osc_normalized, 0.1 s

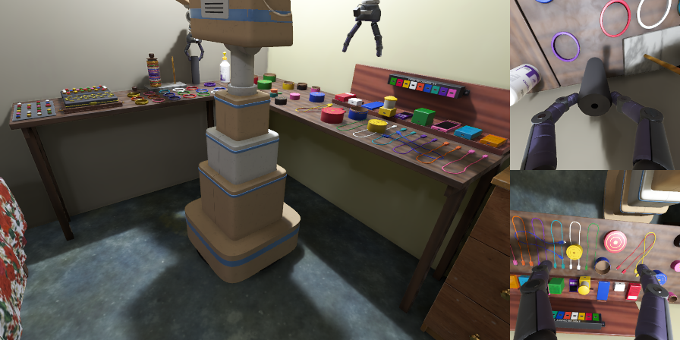R 307 -337 1035, 0 0 -100, 0 100 0, 126, tips 0 -74 146, 0 74 147. L 134 701 893, 4 19 -98, -98 22 1, 44, tips 0 30 146, 0 -30 146. Base. Camera -700 -986 1142, 54 68 -49, 79 -61 3

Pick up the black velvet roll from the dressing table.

[0.000, 0.000, 0.000, 0.000, 0.000, 0.000, -1.00, 0.000, 0.000, 0.000, 0.000, 0.000, 0.000, -0.002, -0.003, 0.014, 0.000, 0.000, 0.000, 0.55, 0.000, 0.000, 0.000, 0.000, 0.012, -0.006, 0.000, 0.000, 0.000]
